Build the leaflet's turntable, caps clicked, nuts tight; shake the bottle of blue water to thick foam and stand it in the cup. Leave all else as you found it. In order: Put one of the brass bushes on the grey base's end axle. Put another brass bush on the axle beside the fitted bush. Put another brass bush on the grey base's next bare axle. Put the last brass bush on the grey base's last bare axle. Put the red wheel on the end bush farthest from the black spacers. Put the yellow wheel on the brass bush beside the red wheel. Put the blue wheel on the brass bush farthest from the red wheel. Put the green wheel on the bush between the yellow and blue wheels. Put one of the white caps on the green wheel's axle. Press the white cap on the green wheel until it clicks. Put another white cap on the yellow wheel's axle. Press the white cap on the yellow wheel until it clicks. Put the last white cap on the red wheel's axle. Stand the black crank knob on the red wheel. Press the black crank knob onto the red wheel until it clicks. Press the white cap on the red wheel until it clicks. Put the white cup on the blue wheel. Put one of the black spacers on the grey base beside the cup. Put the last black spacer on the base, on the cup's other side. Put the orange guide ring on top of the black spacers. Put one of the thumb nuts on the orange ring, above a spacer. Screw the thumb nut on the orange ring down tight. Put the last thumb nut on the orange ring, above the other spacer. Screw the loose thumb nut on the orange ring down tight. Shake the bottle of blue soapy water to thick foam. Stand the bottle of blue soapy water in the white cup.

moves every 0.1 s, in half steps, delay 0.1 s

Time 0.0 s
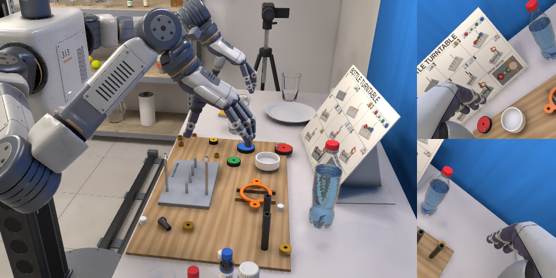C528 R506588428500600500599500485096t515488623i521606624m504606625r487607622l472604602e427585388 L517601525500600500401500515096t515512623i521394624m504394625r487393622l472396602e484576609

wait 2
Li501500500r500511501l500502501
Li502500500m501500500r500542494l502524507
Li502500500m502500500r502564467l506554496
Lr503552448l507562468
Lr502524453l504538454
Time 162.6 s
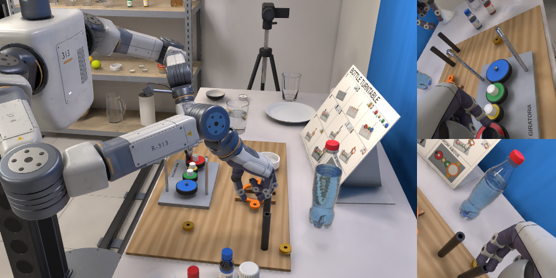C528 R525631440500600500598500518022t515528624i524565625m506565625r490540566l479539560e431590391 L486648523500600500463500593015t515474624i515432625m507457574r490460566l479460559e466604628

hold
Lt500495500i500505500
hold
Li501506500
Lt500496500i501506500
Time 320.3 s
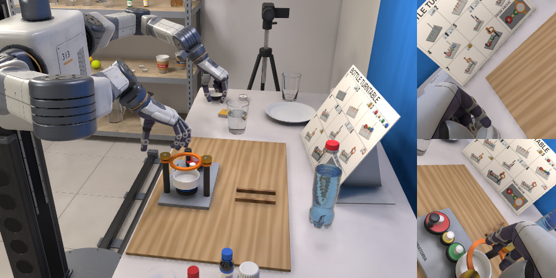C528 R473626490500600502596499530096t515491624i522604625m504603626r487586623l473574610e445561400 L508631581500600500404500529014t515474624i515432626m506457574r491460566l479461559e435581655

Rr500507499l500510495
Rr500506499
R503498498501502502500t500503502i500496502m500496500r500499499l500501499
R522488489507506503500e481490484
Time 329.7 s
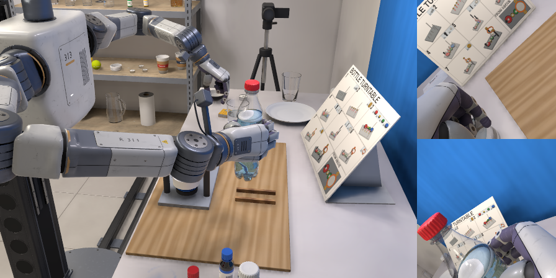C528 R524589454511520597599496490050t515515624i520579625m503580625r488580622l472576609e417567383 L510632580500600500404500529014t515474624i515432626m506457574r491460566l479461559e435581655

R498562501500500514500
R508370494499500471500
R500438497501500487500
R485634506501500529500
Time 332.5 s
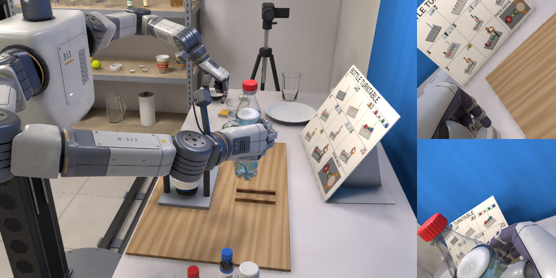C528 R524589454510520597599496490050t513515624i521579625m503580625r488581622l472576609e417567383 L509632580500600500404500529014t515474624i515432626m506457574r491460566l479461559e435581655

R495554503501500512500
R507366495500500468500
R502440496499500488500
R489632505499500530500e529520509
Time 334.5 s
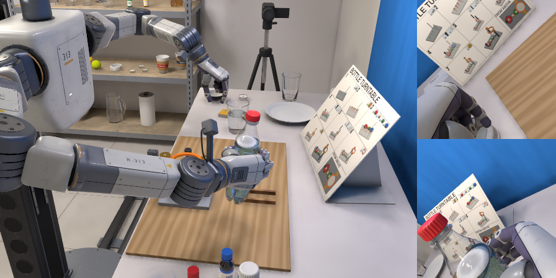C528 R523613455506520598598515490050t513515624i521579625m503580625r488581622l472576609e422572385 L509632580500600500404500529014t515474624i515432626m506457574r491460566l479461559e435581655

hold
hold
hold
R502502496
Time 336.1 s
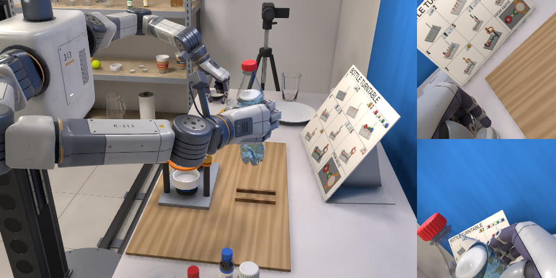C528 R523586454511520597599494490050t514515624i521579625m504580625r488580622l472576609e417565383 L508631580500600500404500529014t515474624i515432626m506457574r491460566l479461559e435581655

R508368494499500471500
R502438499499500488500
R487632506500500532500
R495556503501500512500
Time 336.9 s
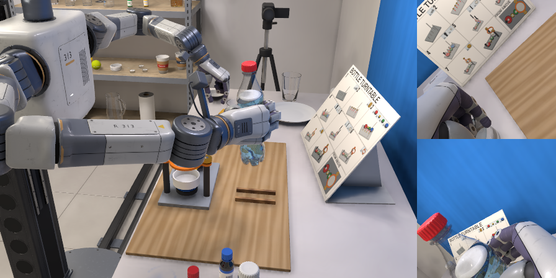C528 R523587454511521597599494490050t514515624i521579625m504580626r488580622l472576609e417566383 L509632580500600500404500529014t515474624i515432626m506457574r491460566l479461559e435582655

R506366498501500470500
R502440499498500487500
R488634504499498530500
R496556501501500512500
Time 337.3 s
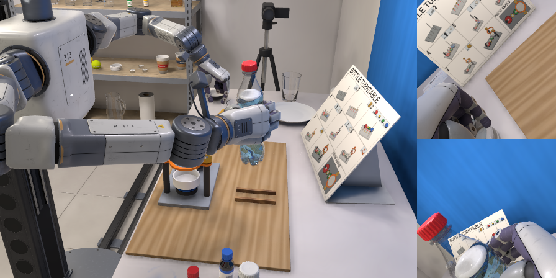C528 R523587454511520597599495490050t514515624i521579625m504580626r488580622l472576609e417566383 L509632580500600500404500529014t515474624i515432626m506457574r491460566l479461559e435582655

R507368495499500471500
R502442499499500488500
R489630505499500530500
R497556502501500512500
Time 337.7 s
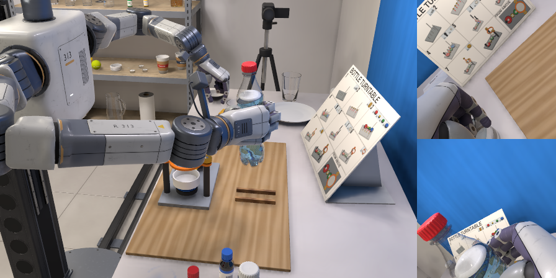C528 R523587454510521597599495491050t514515624i521579625m504580626r488580622l472576609e417566383 L509632580500600500404500529014t515474624i515432626m506457574r491460566l479461559e435582655

R507364495501500470500
R502440499499500488500e492476499
R487634506500500532500
R494558502501500512500
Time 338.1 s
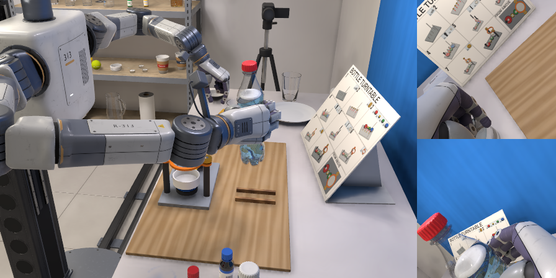C528 R523587454510520597599495490050t514515624i521579625m504580626r488580622l472576609e418566383 L509632580500600500404500529014t515474624i515432626m506457574r491460566l479461559e435581655

R507368495499500471500
R502442499499500488500
R489632505499500530500
R494558502501500512500
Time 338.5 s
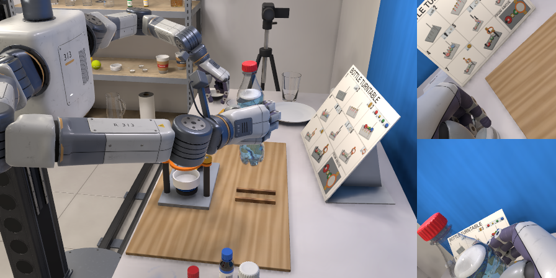C528 R523587454510521597599495490050t514515624i521579625m504580626r488580622l472576609e418565383 L509632580500600500404500529014t515474624i515432626m506457574r491460566l479461559e435581655

R507364495501500470500
R502440499499500488500
R489630505499500530500
R496556501501500512500
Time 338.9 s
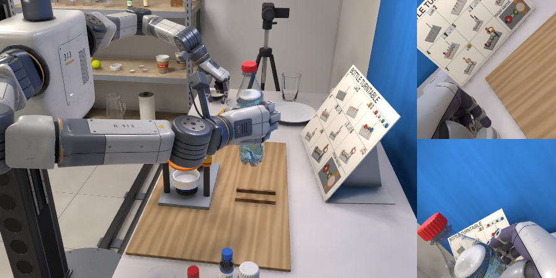C528 R523587454510520597599495490050t514515624i521579625m504580626r488580622l472576609e417565383 L509632580500600500404500529014t515474624i515432626m506457574r491460566l479461559e435581655

R507368495501500470500
R502440499499500488500
R487634506499500530500
R494558502501500512500
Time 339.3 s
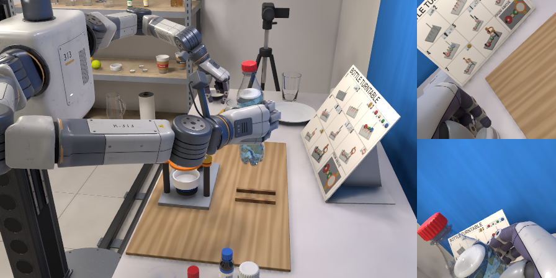C528 R523587454510520597599495490050t514515624i521579625m504580626r488580622l472576609e417566383 L509632580500600500404500529014t515474624i515432626m506457574r491460566l479461559e435581655

R507364495500500468500
R502438499499500488500
R489634505500500532500
R497558502502500513500
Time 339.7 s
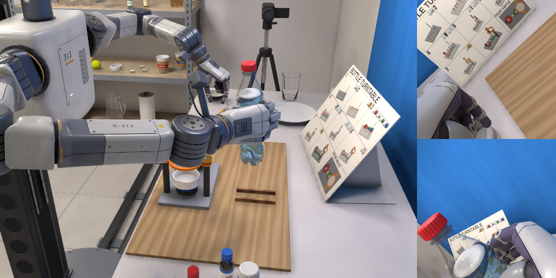C528 R523587454511521597599494490050t514515624i521579625m504580626r488580622l472576609e417566383 L509632580500600500404500529014t515474624i515432626m506457574r491460566l479461559e435581655

R507366495500500468500
R500440497499500488500e492478499
R486634505500500532500
R497558502499500513500
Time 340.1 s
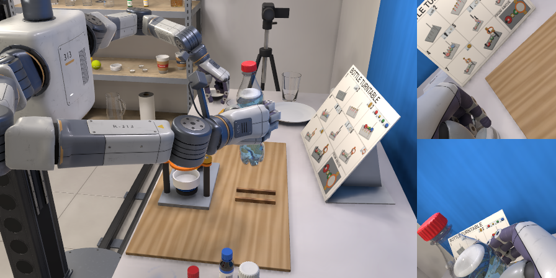C528 R523587454511520597599495490050t514515624i521579625m504580626r488580622l472576609e417566383 L509632580500600500404500529014t515474624i515432626m506457574r491460566l479461559e435581655

R508364497498500470500
R502438499499500488500
R487656506503500535500
R494704502504500544500
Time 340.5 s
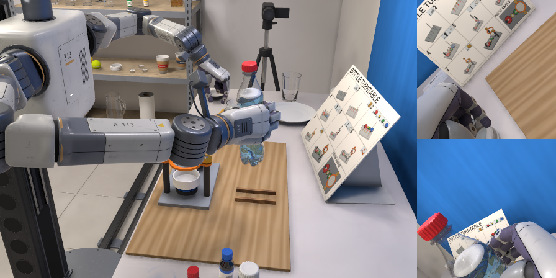C528 R523587454511521597599495490050t514515624i521579625m504580626r488580622l472576609e417565383 L509632580500600500404500529014t515474624i515432626m506457574r491460566l479461559e435581655

R507596495502500520500
hold
R492494503
hold
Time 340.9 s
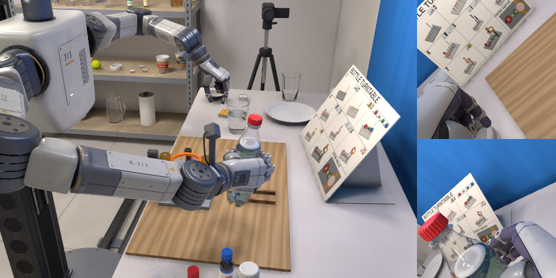C528 R523614454506521598598515490050t513515624i521579625m504580626r488581622l472576609e423572385 L509632580500600500404500529014t515474624i515432626m506457574r491460566l479461559e435581655

hold
R504358499498500470500
R500256500496500446500
R494406502499500481500
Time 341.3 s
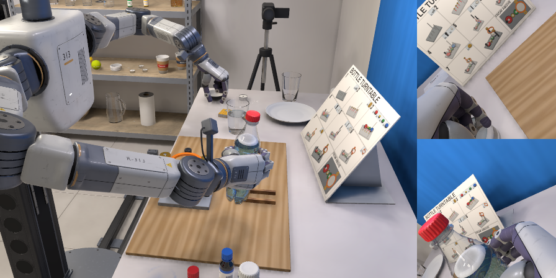C528 R523606454508521597599509490050t513515624i520579625m503580626r488581622l472576609e421570384 L509632580500600500404500528014t515474624i515432626m506457574r491460566l479461559e435582655

R492638503502500530500
R503566498502500513500
R508368494499500471500
R497438500499500488500
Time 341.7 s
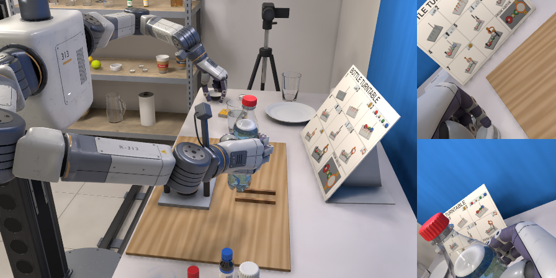C528 R523602455508521597599505490050t513515624i520579625m503580626r488581622l472576609e420569384 L509632581500600500404500528014t515474624i515432626m506457574r491460566l479461559e434582655

R486632508501498529500
R497560502501500512500
R508370494499500471500
R500442497499500488500e492478499
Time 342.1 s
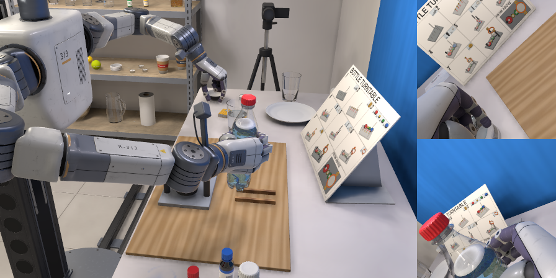C528 R522601455508521597599505491050t513515624i520579625m503580626r488580622l472576609e420570384 L508632581500600500404500528014t515474624i515432626m506457574r491460566l479461559e434581655

R486630505501500529500
R495558503501500512500
R508364497499500471500
R503440498499500488500
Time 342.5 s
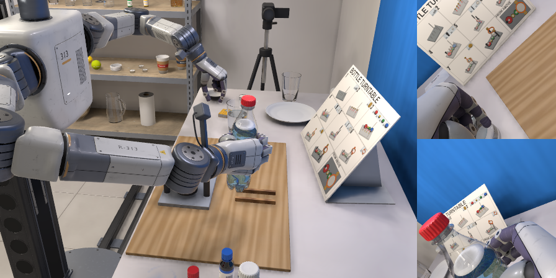C528 R522602455508521597599505491050t513515624i520579625m503580626r488580622l472576609e420569384 L508631581500600500404500528014t515474624i515432626m506457574r491460566l479461559e434582655

R488634504500500532500
R494558502501500512500
R505364497500500468500
R502440499499500488500
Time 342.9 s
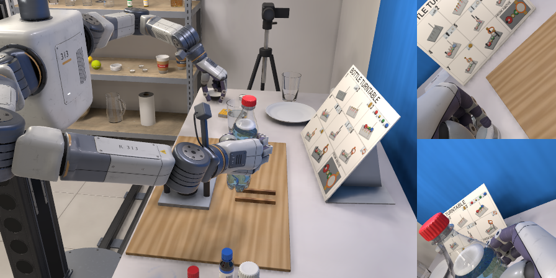C528 R522602455508521597599505491050t513515624i520579625m503580626r488580622l472576609e420569384 L508631581500600500404500528014t515474624i515432626m506457574r491460566l479461559e434582655

R489634505500500532500
R497558502499500513500
R507368495499500471500
R500440497499500488500
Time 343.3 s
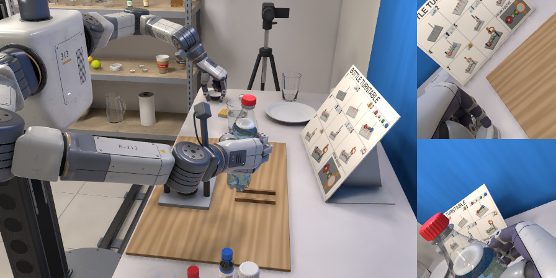C528 R522602455508521597599505491050t513515624i520579625m503580626r488580622l472576609e420569384 L508632581500600500404500528014t515474624i515432626m506457574r491460566l479461559e434582655

R487634506502500530500
R497558502501500512500
R508364497500500468500
R500440497498500487500
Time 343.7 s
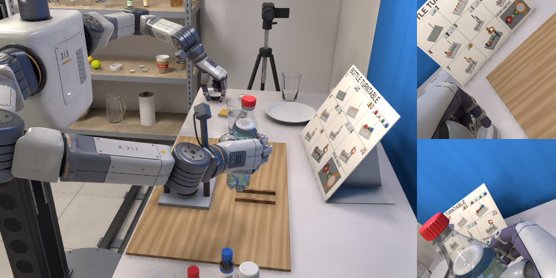C528 R522602455508521598599506491050t513515624i520579625m503580626r488580622l472576609e420570384 L508632581500600500404500528014t515474624i515432626m506457574r491460566l479461559e434582655

R486630505499500530500e529518509
R496558501500500514500
R508366497499500471500
R502442499501500487500
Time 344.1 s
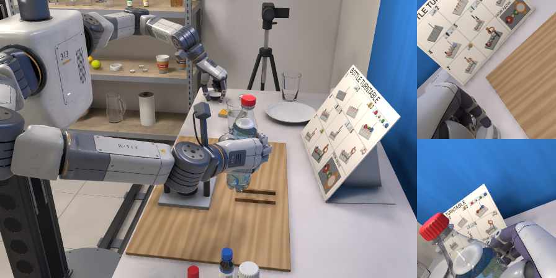C528 R522601455508521597599505491050t513515624i520579625m503580626r488580622l472576609e420568384 L508631581500600500404500528014t515474624i515432626m506457574r491460566l479461559e434582655

R489634505501500529500
R496558501501500512500
R507364495499500471500
R502438499499500488500
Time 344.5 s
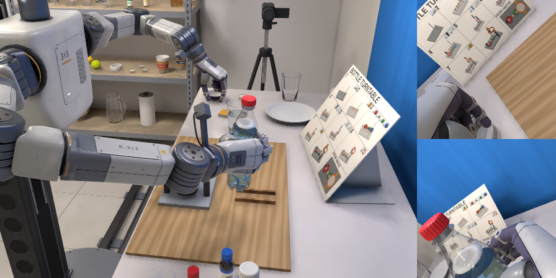C528 R522602455508521597599505490050t513515624i520579625m503580626r488580622l472576609e420569384 L508631581500600500404500528014t515474624i515432626m506457574r491460566l479461559e434582655

R487634506499500530500
R494562502501500512500
R507364495501500470500
R503440498499500488500
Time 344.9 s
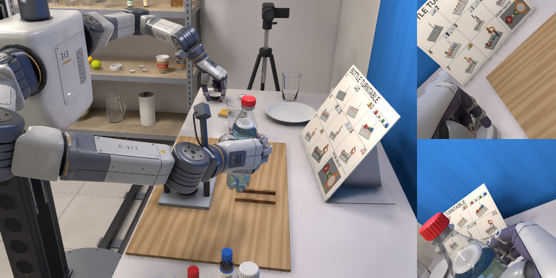C528 R522602455508521597599505490050t513515624i520579625m503580626r488580622l472576609e420569384 L508632581500600500404500528014t515474624i515432626m506457574r491460566l479461559e434582655

R489634505500500532500
R494560502499500513500
R507364495500500468500
R502440499499500488500
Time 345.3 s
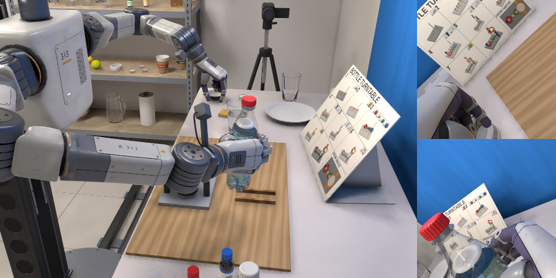C528 R522602455508521597599506490050t513515624i520579625m503580626r488580622l472576609e420569384 L508632581500600500404500528014t515474624i515432626m506457574r491460566l479461559e434582655

R489634505500500532500
R496556501501500512500
R507366495500500468500
R502440499499500488500
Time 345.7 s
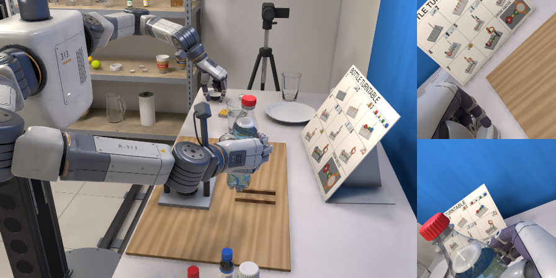C528 R522601455508521597599505490050t513515624i520579625m503580626r488580622l472576609e420569384 L508632581500600500404500528014t515474624i515432626m506457574r491460566l479461559e434582655

R487634506500500532500e531522510
R494556502501500512500
R507364495500500468500
R502438499499500488500
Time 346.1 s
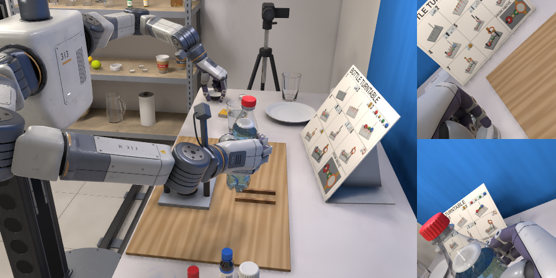C528 R522602455508521597599506490050t513515624i520579625m503580626r488580622l472576609e420569384 L508632581500600500404500528014t515474624i515432626m506457574r491460566l479461559e434582655

R489656505501500536500
R496700501502500545500
R507598495
hold
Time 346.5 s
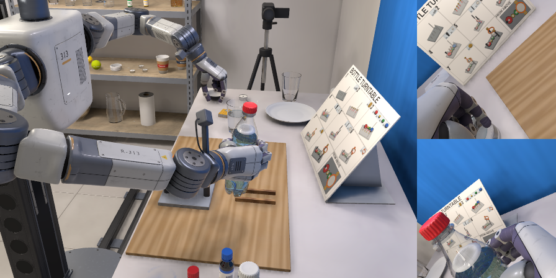C528 R521611455507521598599513490050t513515624i521579625m504580626r488580622l472576609e422571385 L508631581500600500404500528014t515474624i515432626m506457574r491460566l479461559e434582655

hold
hold
hold
R504358499498500470500
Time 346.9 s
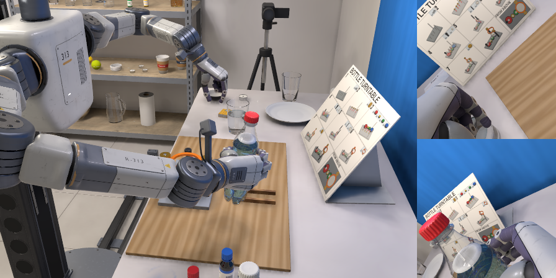C528 R521613455506521598599514491050t513515624i521579625m504580626r488580622l472576609e423571385 L508631581500600500404500528014t515474624i515432626m506457574r491460566l479461559e435582655

R500256500496500446500
R494404502498500480500
R492638503502500530500
R503564498502500513500
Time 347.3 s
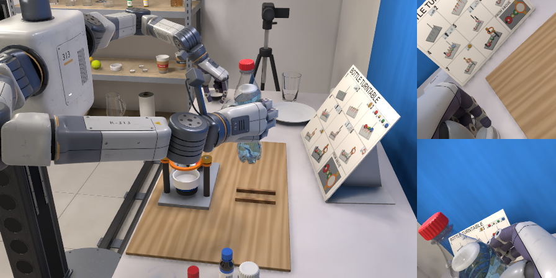C528 R522586455511521597599494490050t514515624i521579625m504580626r488580622l472576609e417565383 L508631581500600500404501529014t515474624i515432626m506457574r491460566l479461559e435581655

R507368495501500470500
R497434500500500486500
R486630508499498530500
R497560502500500514500
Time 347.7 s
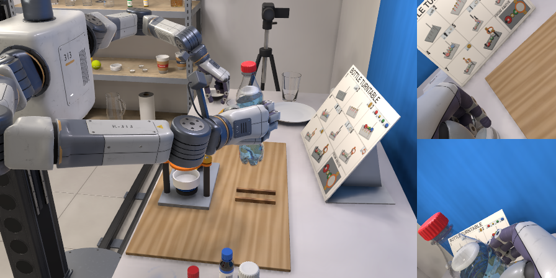C528 R522586454511520597599494490050t514515624i521579625m504580626r488580622l472576609e417566383 L508631580500600500404500529014t515474624i515432626m506457574r491460566l479461559e435582655

R509368496499500471500
R502442496499500488500e492478499
R486632505501500529500
R494556502501500512500
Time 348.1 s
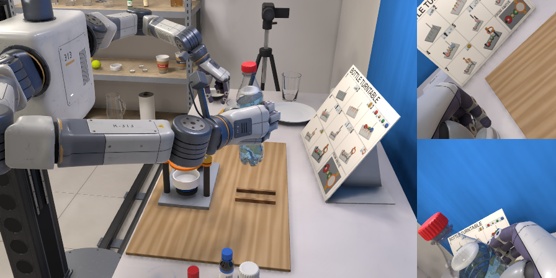C528 R523587454510521597599495491050t514515624i521579625m504580626r488580622l472576609e417565383 L509632580500600500404500529014t515474624i515432626m506457574r491460566l479461559e435581655

R506368498499500471500
R503440498499500488500
R489634505499500530500
R496558501501500512500
